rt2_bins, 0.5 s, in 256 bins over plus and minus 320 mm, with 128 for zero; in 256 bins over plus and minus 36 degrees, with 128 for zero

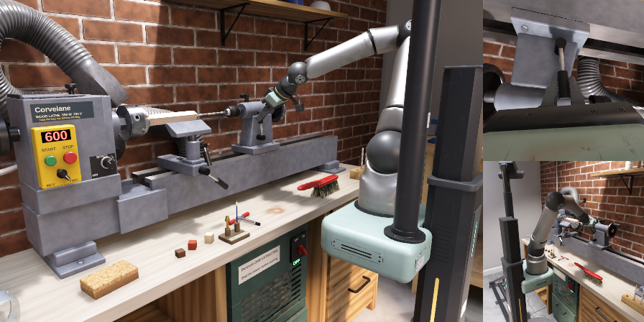R 543 -43 312, 72 6 -70, -21 97 -14, 19. Base. Camera -320 955 451, 68 -70 -23, -72 -69 -1

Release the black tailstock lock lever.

0 128 114 126 214 127 129 255 128 128 128
